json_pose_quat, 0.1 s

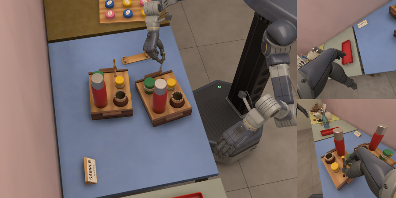R 472 -70 189, -26 53 -81, 90 44 0, 0, tips 15 36 124, 16 58 125, 7 45 63, -10 43 56, -22 42 51. L 486 462 261, 0 0 -100, -100 0 0, 96, tips 15 12 123, 21 -106 124, 4 -106 125, -13 -107 122, -28 -104 102. Base. Camera 1120 920 1657, -28 -47 -84, -87 49 1
{"right": {"position": [0.472, -0.070, 0.189], "rotation": [0.264, -0.502, -0.807, -0.164], "gripper": 0.000, "thumb": [0.015, 0.036, 0.124], "index": [0.016, 0.058, 0.125], "middle": [0.007, 0.045, 0.063], "ring": [-0.010, 0.043, 0.056], "little": [-0.022, 0.042, 0.051]}, "left": {"position": [0.486, 0.462, 0.261], "rotation": [0.002, 0.708, -0.707, -0.001], "gripper": 0.096, "thumb": [0.015, 0.012, 0.123], "index": [0.021, -0.106, 0.124], "middle": [0.004, -0.106, 0.125], "ring": [-0.013, -0.107, 0.122], "little": [-0.028, -0.104, 0.102]}, "base": [0.000, 0.000, 0.000]}

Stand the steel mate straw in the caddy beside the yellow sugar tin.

{"right": {"position": [0.471, -0.061, 0.185], "rotation": [0.294, -0.521, -0.776, -0.199], "thumb": [0.016, 0.050, 0.119], "index": [0.018, 0.043, 0.120], "ring": [-0.010, 0.044, 0.055], "little": [-0.021, 0.041, 0.051]}, "left": {"position": [0.486, 0.461, 0.261]}}
